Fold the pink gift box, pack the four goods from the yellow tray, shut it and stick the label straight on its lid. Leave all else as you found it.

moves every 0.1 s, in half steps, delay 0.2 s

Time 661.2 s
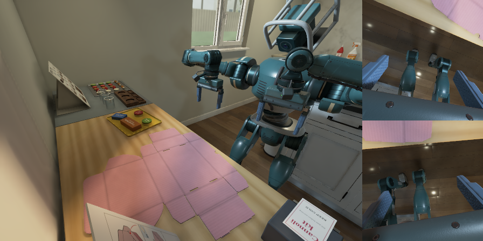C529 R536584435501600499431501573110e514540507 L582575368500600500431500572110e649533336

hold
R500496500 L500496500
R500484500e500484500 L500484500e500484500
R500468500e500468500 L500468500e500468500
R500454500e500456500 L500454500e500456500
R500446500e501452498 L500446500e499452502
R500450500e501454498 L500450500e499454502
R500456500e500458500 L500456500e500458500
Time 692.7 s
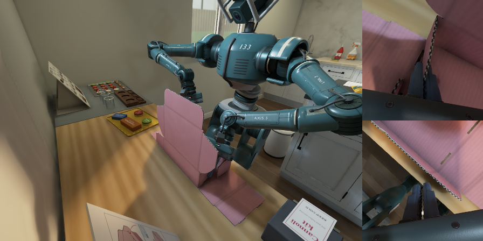C529 R518600423521592468403525508005e465529498 L525618353461580454424501565002e603547338

R475580516504514495504e501536515
R454562491505516493504
R437528463505524491504
R441506441506532489500
R459502433507534488497
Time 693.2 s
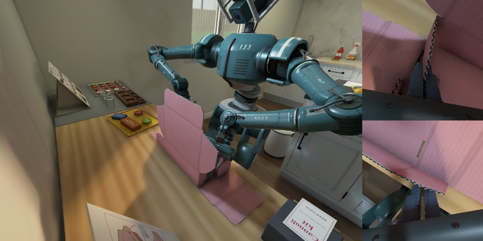C529 R511613426521593469409530529008e464535504 L525618353461580454424501565002e603547338

R483500425507536488500
R503500424509538488500
R527500429509538486500e514504428
R545500442508536486500
R562500459507536488500
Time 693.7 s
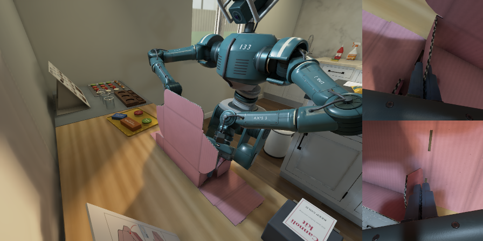C529 R506614408521593469427536558002e466538493 L525618353462580453423501564002e603547338

R571500476507534488500
R555498491505522491500
R528486500
R495450509500502500500
R466422517496500499500
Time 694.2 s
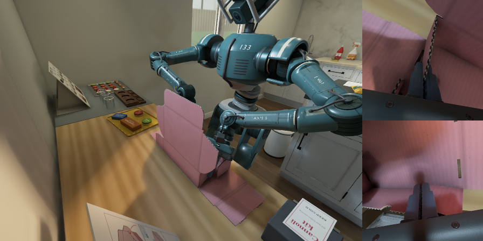C529 R520613401520593469448537577002e470540480 L525618353462580453423501564002e603547338

R433438524489500494500e476472576
R411476531483500487500e476500604
R397502534478500485500e484522611
R395512535476500485500
R395514535476500485500
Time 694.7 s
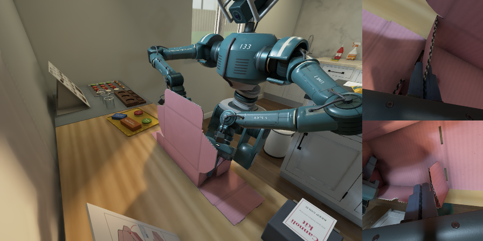C529 R506601407526588461451547574002e466535494 L525618353461580454424501565002e603547338

R395516535478500485500
R393518530477500487500
R395524518479500488500
R404534487482500491500
R424542457489500494500
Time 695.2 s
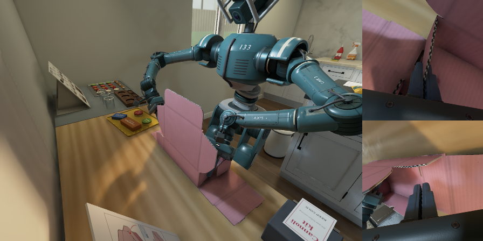C529 R479605415538574444459568561002e466545518 L525618353461580454424501565002e603547338

R478540434495500496500e503530429
R532532433498500499500e503516441
R567518463499502504500e501504485
R579508500500506506500e497490525
R583500508502510511500e490468522
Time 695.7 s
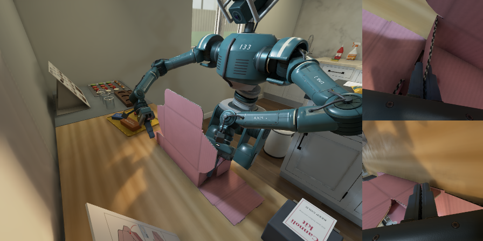C529 R473613403541567438463574556002e468555508 L525618353461580454424501564002e603547338

R585500489504510517500
R577498471509510522500
R565498463514512525500
R545500453515512527500
R529502445516514532500
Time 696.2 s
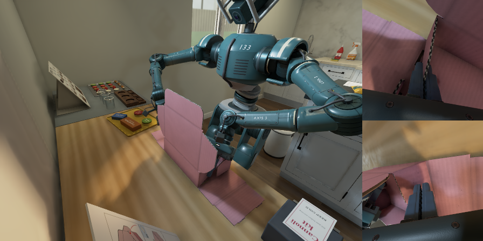C529 R492614402524575439457565563002e466546506 L525618353461580454424501565002e603547338

R508502433511516532500
R492500424506516530500
R484498441501510520500e520498437
R485490467498506510500
R493464502499502504500
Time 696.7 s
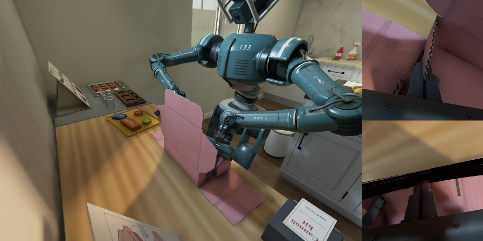C529 R496614386495583445451546574002e469543484 L525618353461580454424501565002e603547338

R503436531500500500500
R505432560502496494500
R497446576502494488500
R481470585503490482500e479466595 L503518499502502505500
R469488589504488478500 L503516499505502508500
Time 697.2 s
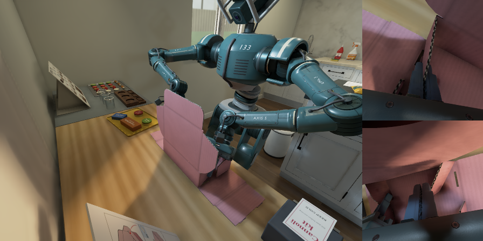C529 R496602393495583445450546574002e467537486 L525618353462580453423501564002e602547338

R463498593505486476500 L503514497509500510500
R463500593505486476500 L503512497510500512500
R460502594505486476500 L503510497510500512500
R459506591505488476500 L503510497510500512500
R455516590505490481500 L503510499
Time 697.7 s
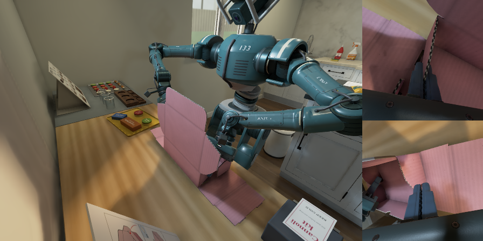C529 R488599416518584448452553570002e464532513 L525618353459581458423494564002e606547337

R455528586504492489500e520510572 L503510499
R451538580502496494500 L503512499500500504500
R453544574
R468534550
R487514518
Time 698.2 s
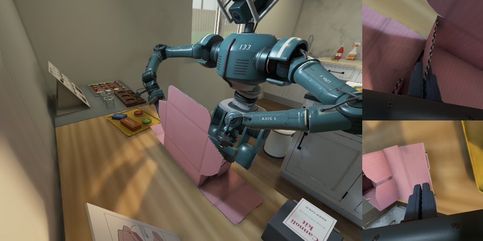C529 R477604438532582452455558568002e469536534 L526618353456581461424489564002e609546337

hold
hold
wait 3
R499500497
hold
hold
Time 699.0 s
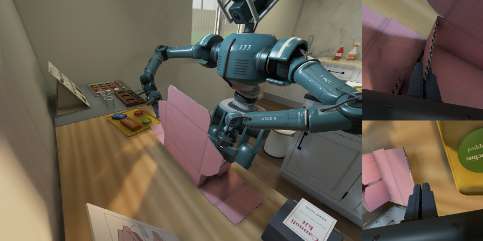C529 R474607442532582452455557568002e471537538 L526618353456581461424489564002e609546337

hold
R511524489
R521550478
R530564473
R526558471
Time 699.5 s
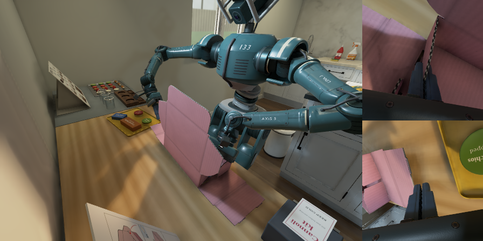C529 R475610441532582452454557568002e471538537 L526618353456581461424489564002e609546337

R523540472
R521514474e492500476
R515470478
R512434479 L503514499497500503500
R514420473 L502516501492500499500
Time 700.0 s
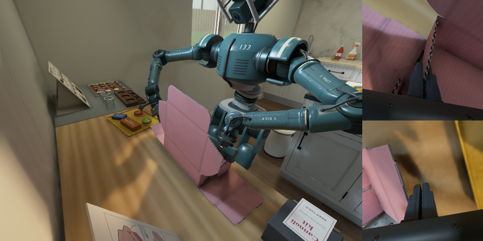C529 R481620434532582452455557568002e468543529 L526618353456581461424489564002e609546337

R519426462 L502520501488500498500
R526436448504500501500 L502522501486500497500
R532448444509500505507e484460434 L502524501489500496500
R534456442517500511500e484452417 L502526501491500496500
R533464446523500513520e491452405
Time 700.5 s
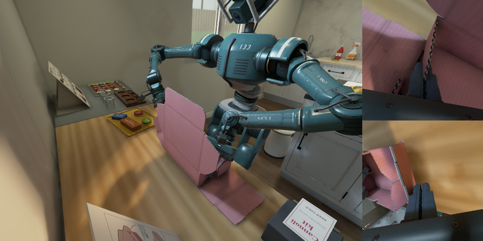C529 R486602425530583454454555569002e466536525 L525618353460580455423497564002e606547338

R529474451524500515500
R526484460524500515520
R524490464524500515500
R524494464523500513519
R522500464522500517500
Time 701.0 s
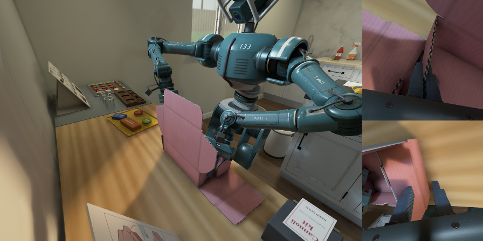C529 R494594414518594472448534579035e465524502 L525618353461579453423501564002e603547338

R520504465518500520515
R515510465510502525500
R511518466504502529500
R508528467502502535500e535482430
R508536467500502534500e539486429
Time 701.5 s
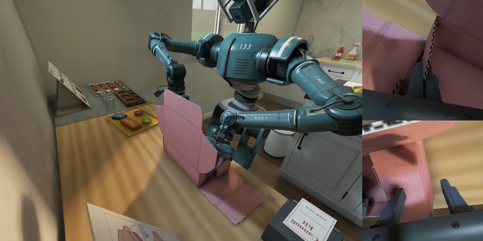C529 R498595406499599486445511583059e470518481 L525618353461579453424501564002e603547338

R507546471492502531500
R503554475488502527496
R501560481485500524500
R500556483486500520500
R503540486491498512500
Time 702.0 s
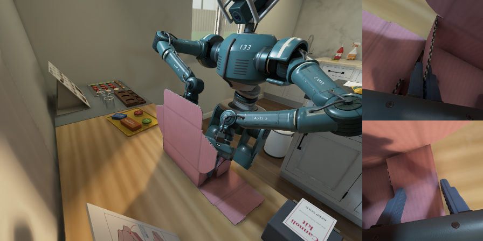C529 R499605399470594481445499584057e479517465 L525618353461579453423501564002e603548338

hold
R506512489497498497500
hold
hold
hold
R504522491496498499494
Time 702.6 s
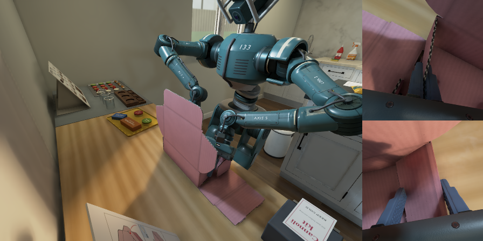C529 R499611398462589476445499584057e481521460 L525618353461579453423501564002e603547338

R502536490495498502490
R502544490494498504500
R502542490494498504490e507526488
R500530494e501514496
R502520494496498499490e501510498
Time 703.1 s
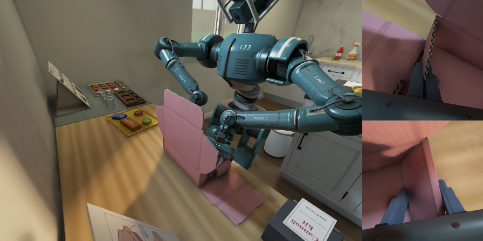C529 R498615398458587474445498583047e481524459 L526618353462579453423501564002e603547338

R501510498497498497490e496504505
R501504498497498497490
R500498500499500497490
R501494498499498497490
R500492500499498497490
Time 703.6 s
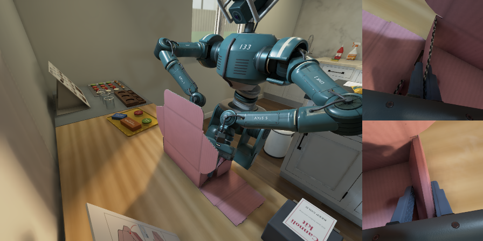C529 R496617400457586472444499583029e481524460 L526618353462579452423501564002e603547338

R500492500501498498490
R500492500501500498490
R501494498503498499490
R501498496502498501490
R501502496502498501490
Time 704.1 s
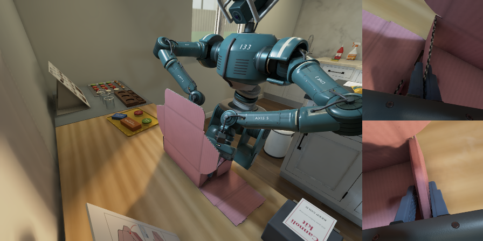C529 R496616400458586472445501583021e480523462 L526618353461580454423500564002e604547338

R502510494500498500490
R502520494500498500491
R502528494502498501491 L499524502499502502500
R503540493
R505550493
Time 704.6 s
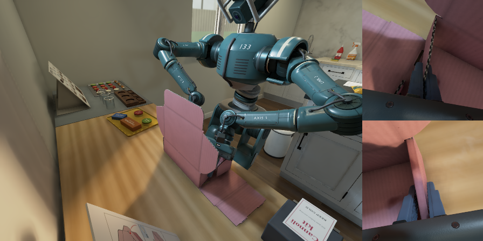C529 R495617401457586471444500583016e479524462 L526618353462579452423501563002e603547338

R505550491502498494500
R508544490
hold
R506540489499498497497
R506538489499498497497e509522488
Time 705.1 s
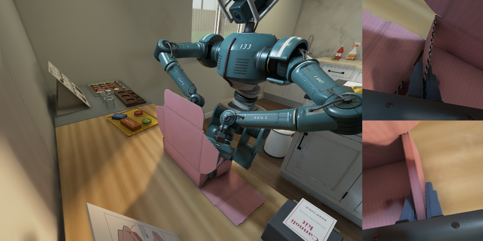C529 R495619401457586473445499583011e480526461 L526618353462579452422501563002e603547338

Re509522486
hold
hold
hold
R505530487498498499503
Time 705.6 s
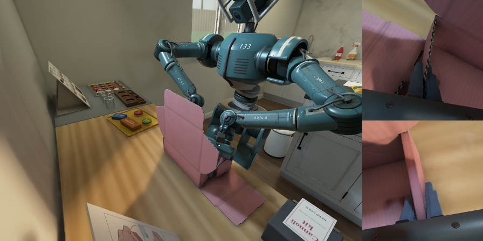C529 R495619402458587473445499583011e480526461 L526618353462579452422501563002e603547338

R506522485497498501511
R506514485497498501500
R504506484499500504515
R508500479
R512498475500504506508
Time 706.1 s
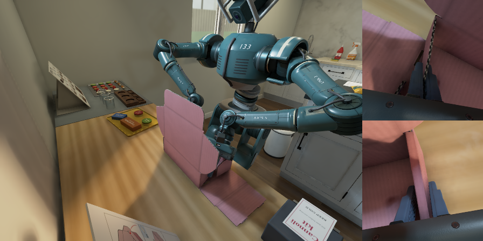C529 R496619400461588471442501582026e479526462 L526618353462579452422501563002e603547338

R509498482
R507496488497500501490
R503494493497498501490
R502492494498498499476
R501488496
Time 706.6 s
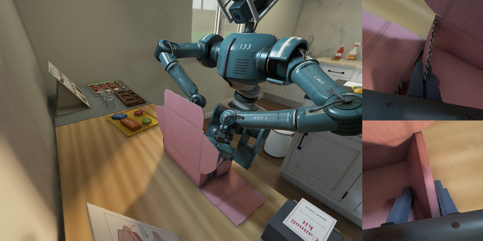C529 R497618399458587473444499583034e481526459 L526618353462579452422501563002e603547338

R501486498496498499490
R505486493496498499490e499486504
R504490495498498499490e499486504
R505490493498498499490e499492502
R505490491499498497491e499494502
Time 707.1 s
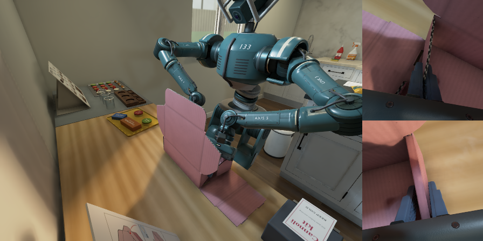C529 R496616400457586473444499583019e480524461 L526618352461579453423500563003e604547338

R505494491497498497492e499496502
R508500490497498497493 L500526504
R509508488497498497495
R509514486497498497497
R509524486
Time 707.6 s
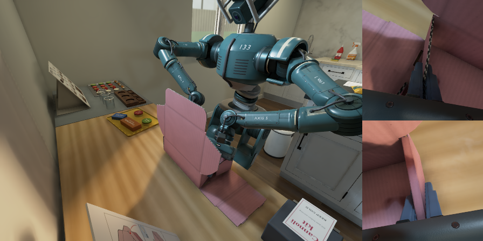C529 R495616401457586474445498583010e480523461 L526618352462579452422500563003e604547338

R509532486
R509538488499498497500
R509544488499498497506
R509544488
hold
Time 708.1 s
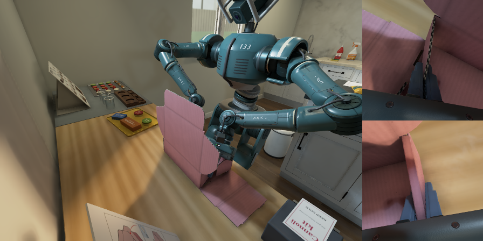C529 R495619401457586472444499583010e480526461 L526618352463579451422502562003e603548338

hold
R506530489498498499510
R503520493498498499512
R497510497e505504493
R494502498499502508515e505496493
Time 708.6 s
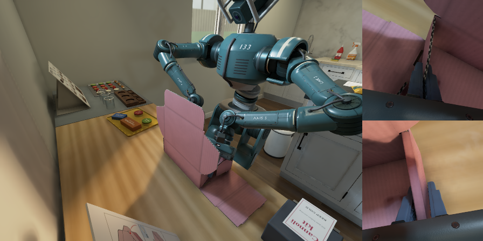C529 R496620401461588472443501582022e479526462 L526618352463579451422502562002e603548338

R500498489
R507494481500502506508
R508496484
R500498496499502502489
R495494502
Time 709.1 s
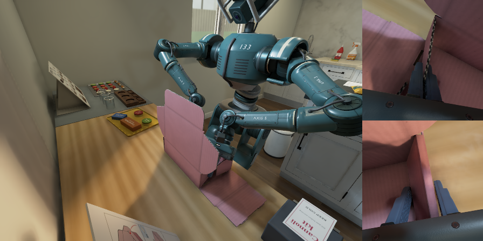C529 R497618398459587472443500582039e480525461 L526618353462579452422501563002e603548338

R493492506500500500490
R495490502500498500490
R494490504500498500490
R496488500498498499490
R496490500500500500490
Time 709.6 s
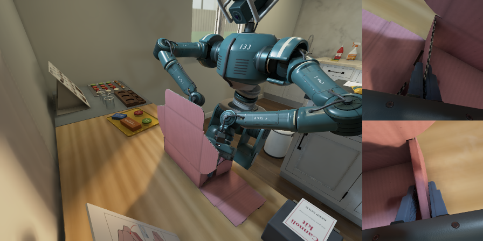C529 R496617400459587472444500583019e480524462 L526618353462579452422501563002e603547338

R497490497499500502493e503486499
R500492496499498502494
R500494496498498499495
R500498496496496499495
R500508496
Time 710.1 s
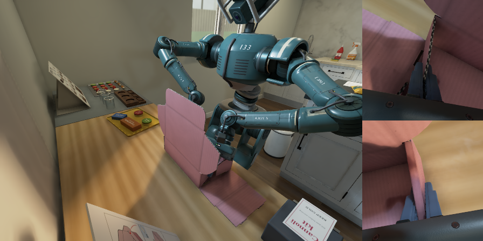C529 R495616401458587474444498583010e480522462 L526618353461579453423500563002e603547338

R500518496496496499507
R500528494
R502536494
R501546496
R501552496
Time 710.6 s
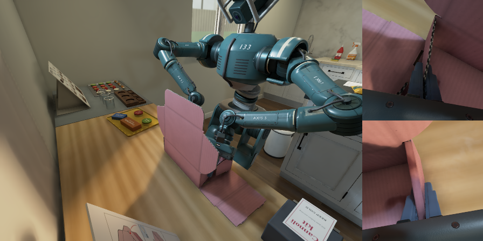C529 R495617401457586473445498583009e480524462 L526618353462579452422501563002e603548338

R501540496
hold
hold
hold
hold
R500534496496496500490 L501524503501504503510
